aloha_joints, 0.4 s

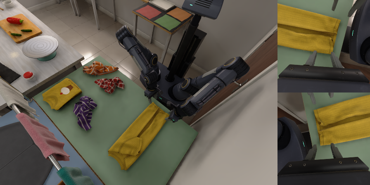R joints 2 33 55 118 -40 51 -6, 309 43 879, 2 29 -96, 99 -12 -1, 47. L joints 23 2 21 123 -5 54 -81, 337 204 882, 3 -28 -96, -99 -14 1, 48. Torso joints 397. Base. Camera 770 219 1747, -43 -29 -86, -65 75 7
[0.397, 0.036, 0.366, 2.139, -0.095, 0.935, -1.415, 0.43, 0.035, 0.579, 0.967, 2.063, -0.701, 0.888, -0.102, 0.43, 0.397, 0.000, 0.000, 0.000]

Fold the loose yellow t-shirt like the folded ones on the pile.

[0.421, 0.046, 0.349, 2.267, -0.067, 0.832, -1.600, 0.43, 0.022, 0.670, 0.939, 2.102, -0.810, 0.814, -0.133, 0.43, 0.397, 0.000, 0.000, 0.000]
